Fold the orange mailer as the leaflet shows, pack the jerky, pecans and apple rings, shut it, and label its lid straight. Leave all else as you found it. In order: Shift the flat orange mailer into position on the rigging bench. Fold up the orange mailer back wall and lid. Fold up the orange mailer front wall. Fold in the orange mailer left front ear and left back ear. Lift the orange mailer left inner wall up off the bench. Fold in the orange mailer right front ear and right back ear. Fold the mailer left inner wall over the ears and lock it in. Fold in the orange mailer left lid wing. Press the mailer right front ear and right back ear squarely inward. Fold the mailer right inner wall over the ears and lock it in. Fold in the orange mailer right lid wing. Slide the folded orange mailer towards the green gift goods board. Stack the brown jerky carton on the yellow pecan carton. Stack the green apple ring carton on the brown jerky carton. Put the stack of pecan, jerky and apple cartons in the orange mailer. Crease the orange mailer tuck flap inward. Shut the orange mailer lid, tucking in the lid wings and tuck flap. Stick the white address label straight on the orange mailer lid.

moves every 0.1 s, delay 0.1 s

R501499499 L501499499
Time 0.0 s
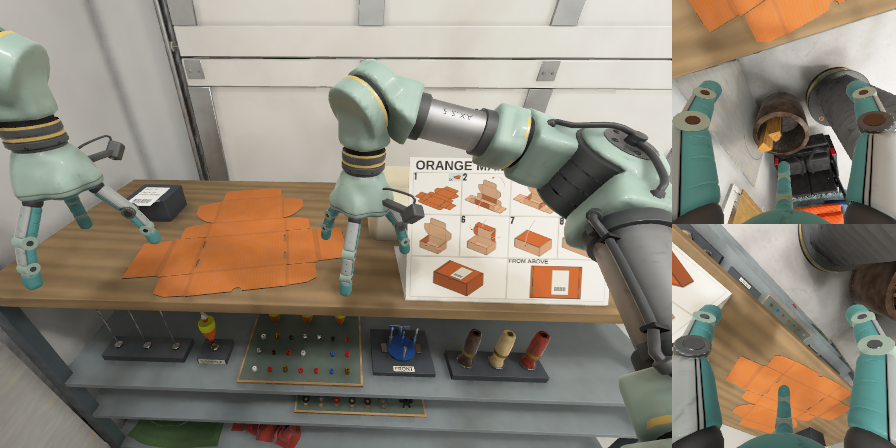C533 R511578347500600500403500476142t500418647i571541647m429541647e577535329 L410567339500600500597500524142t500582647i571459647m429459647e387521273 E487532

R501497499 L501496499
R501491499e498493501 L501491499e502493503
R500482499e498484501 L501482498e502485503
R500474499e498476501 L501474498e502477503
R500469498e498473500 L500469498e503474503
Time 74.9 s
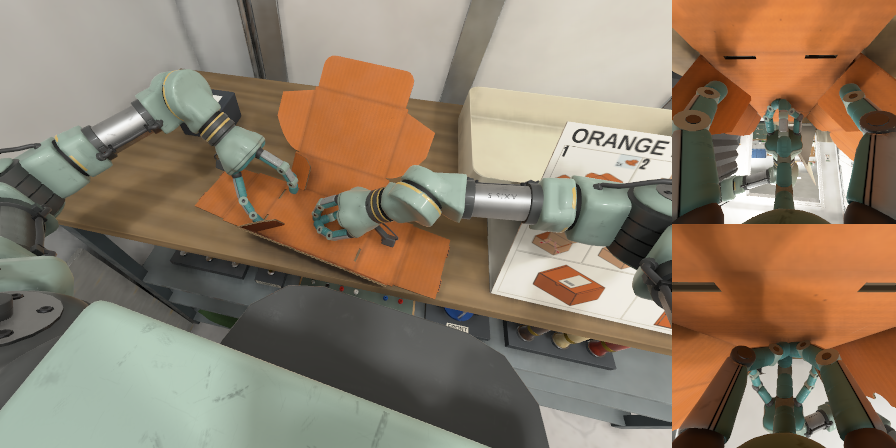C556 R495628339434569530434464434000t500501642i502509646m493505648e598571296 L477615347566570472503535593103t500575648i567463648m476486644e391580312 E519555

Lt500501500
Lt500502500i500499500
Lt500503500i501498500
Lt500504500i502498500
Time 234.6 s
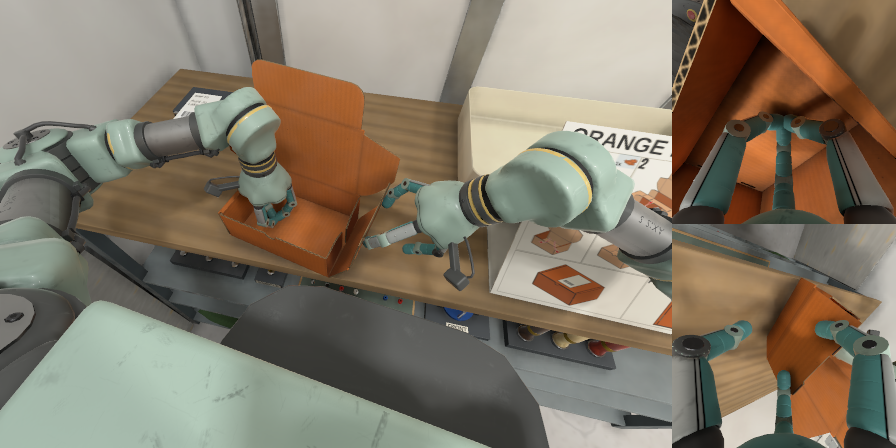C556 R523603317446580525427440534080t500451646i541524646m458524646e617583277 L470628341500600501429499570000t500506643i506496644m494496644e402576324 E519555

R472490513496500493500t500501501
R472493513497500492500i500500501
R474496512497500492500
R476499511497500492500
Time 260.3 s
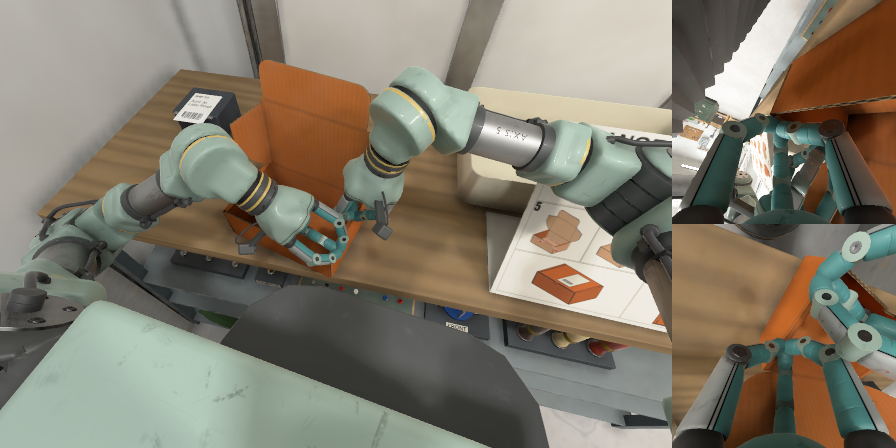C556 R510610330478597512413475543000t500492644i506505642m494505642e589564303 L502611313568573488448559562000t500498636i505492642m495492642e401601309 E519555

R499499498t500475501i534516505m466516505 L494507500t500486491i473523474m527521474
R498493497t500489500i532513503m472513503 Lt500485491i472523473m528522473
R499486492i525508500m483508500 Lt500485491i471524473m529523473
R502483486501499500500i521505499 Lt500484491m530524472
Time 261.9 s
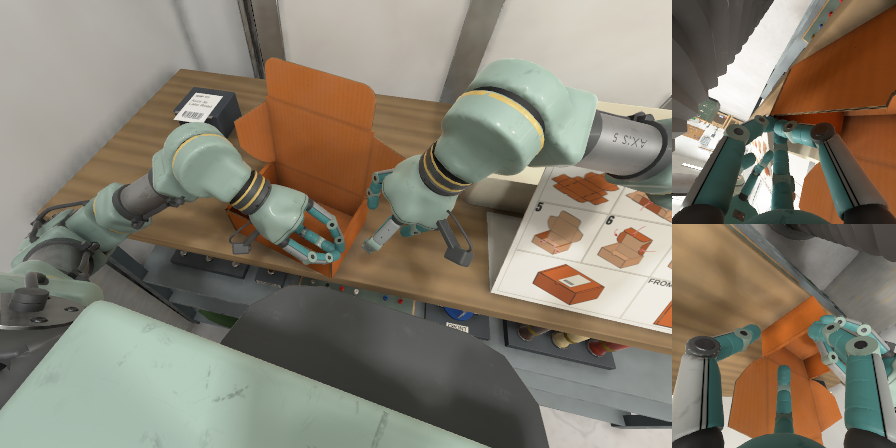C556 R522595314471594519405470500061t500461647i534519647m467519646e607556294 L500611313568572487448560561004t500495640i504488647m493490649e400601307 E519555

R511489494509482501500 Lm538528461
R511489494509481501500 Li469528466
R511489494509481501500
R511490494509482501500 Lt500485488
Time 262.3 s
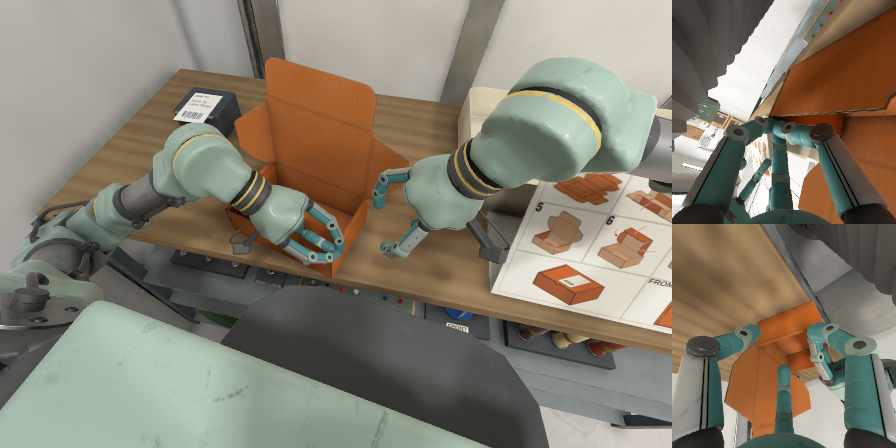C556 R525592313465591522407470477061t500461647i533519647m467519646e612555290 L500611313568572487448560561005t500494639i503487646m494489649e400601307 E519555

R510490495509482501500
R510490497509482500500
R509490500509482500500
R507490503510482500500
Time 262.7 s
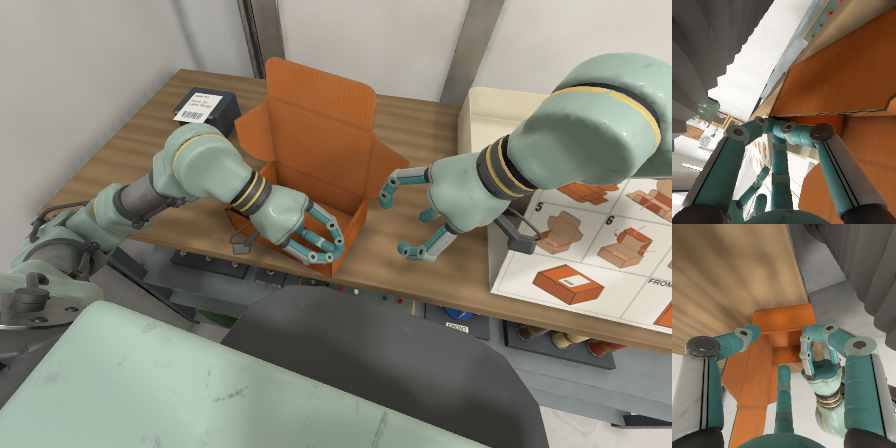C556 R529588311459588524416474452061t500461647i533519647m467519646e619554285 L500611313568573487448559561005t500494639i503487646m494489649e399601307 E519555

R506491507511483500500
R506492511512483499500
R505492514512483499500
R503492517512484498500
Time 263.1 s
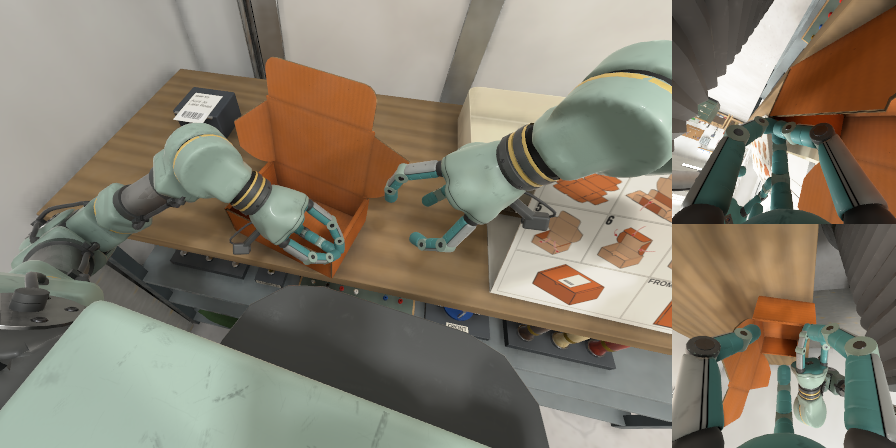C556 R531585314454585526429483431061t500461647i533519647m467519646e623553281 L500611313568573487448559561005t500494639i503487646m494489649e399601307 E519555

R502493518512484498500
R502493519513484498500
R503493519513484499500
R503493519513484499500e504498496
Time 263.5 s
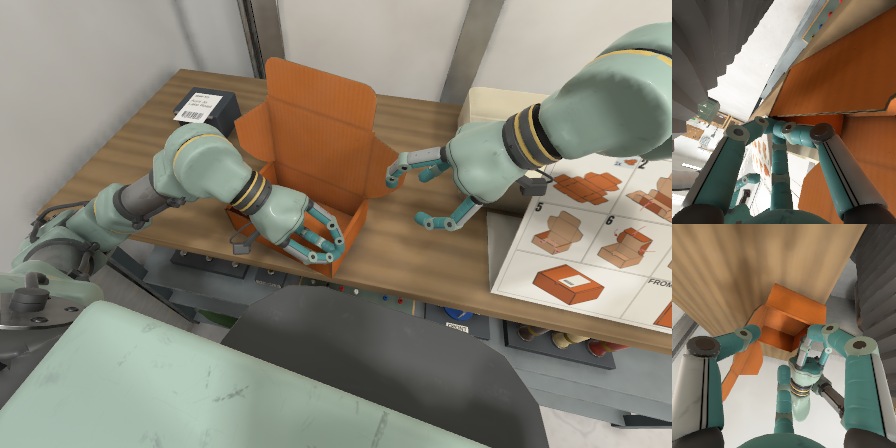C556 R531582322449581530448499415061t500461647i533519647m467519646e624552279 L500611313568572487448559561005t500494639i503487646m494489649e400601307 E519555

R503494520513484499500
R502493520514484498500
R502493519513484498500
R502493519513484498500
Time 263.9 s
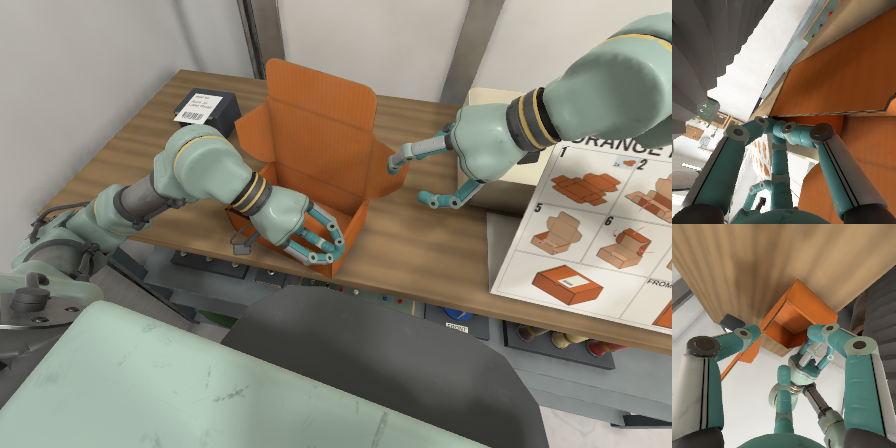C556 R532581329445577532464513408061t500461647i533519647m467519646e624552279 L500612313568573487448559561005t500494639i503487646m494489649e399601307 E519555

R502493520513484499500
R503493520513484499500
R503493520513485499500
R502493518513486499500
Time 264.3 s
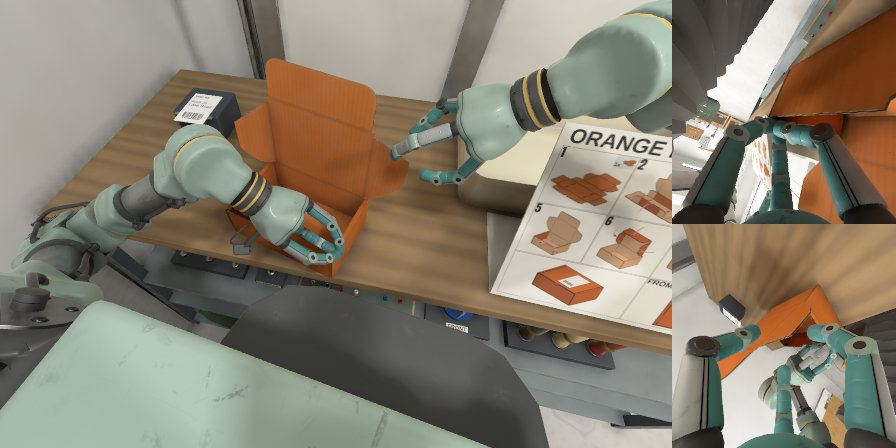C556 R533578338439572532487531406061t500461647i533519647m467519646e624553279 L500612313568573487448559561005t500494639i503487646m494489649e399601307 E519555

R501495512509490499500
hold
R501499501
hold
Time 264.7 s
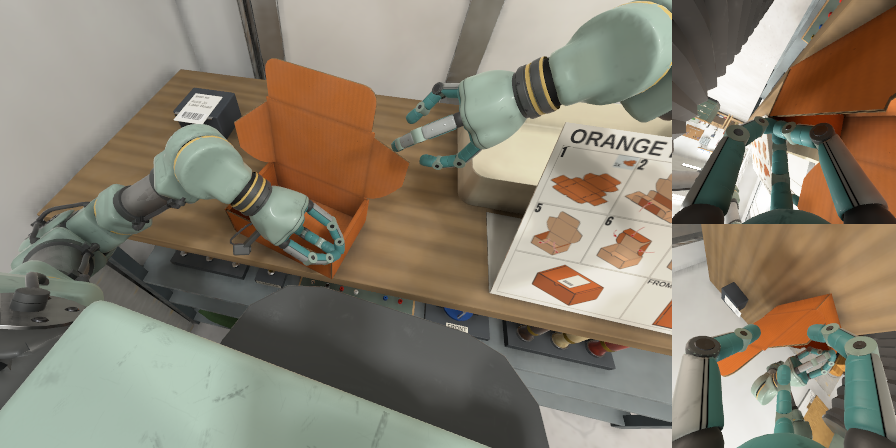C556 R533577341437570532495538408061t500461647i533519647m467519646e623553280 L500612312568572487448559561005t500494639i503487646m494489649e399601307 E519555

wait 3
R495506500500501500500 L502507500
R491513502499502501500 L501508500
R488518503498503501500
R489518504498503501500 L501509500
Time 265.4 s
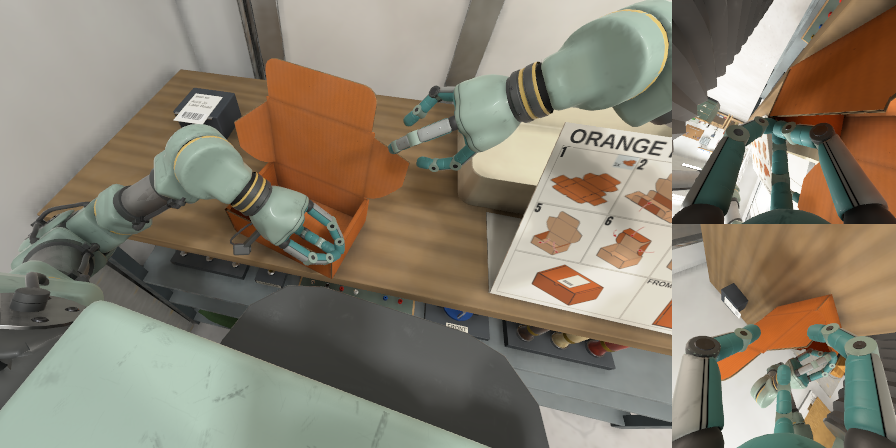C556 R531579341437570533494538408061t500461647i533519647m467519646e622555281 L500612313568572487448559561005t500494639i503487646m494489649e399601307 E519555

R489516504497503501500
R490514504496504502500 Li470529467
R492511503494507503500
R494508501492510504500
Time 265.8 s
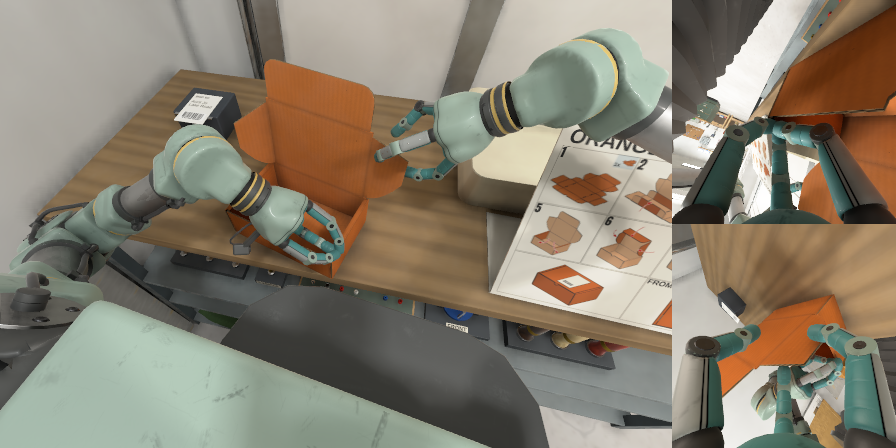C556 R527585343437571533489534407061t500461647i533519647m467519646e619559284 L500612313568572487448560561006t500494639i503487646m493489649e399601306 E519555

R497503498490512506500
R500501496488514507500
R500500495487515507500
R499500494487515507500
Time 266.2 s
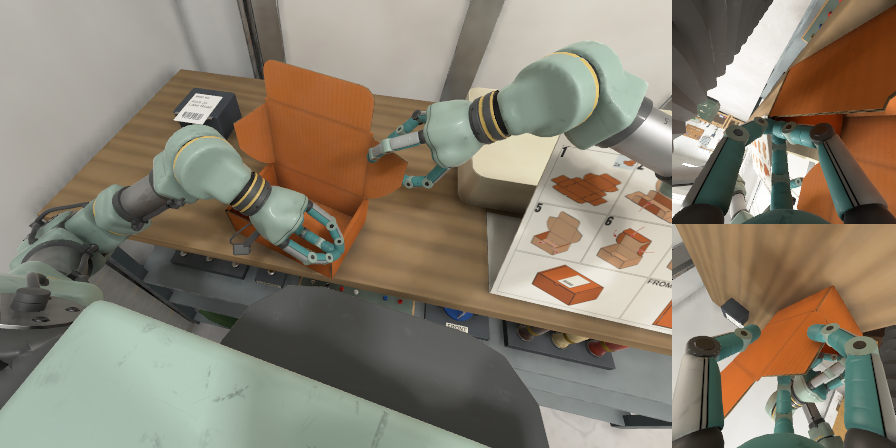C556 R525587343437570533474521406061t500461647i533519647m467519646e618562284 L500612313568572487448560561006t500494639i503487646m493488649e399601306 E519555

R497499493487515507500 Lt500488492i473527472m534527467
R496500492486515507500 Lt500491494i476526476m531526471
R495500493486515507500i498501499 Lt500493495i478524479m529525474
R494500494487515507500m500499500 Lt500496498i482522484m525522480
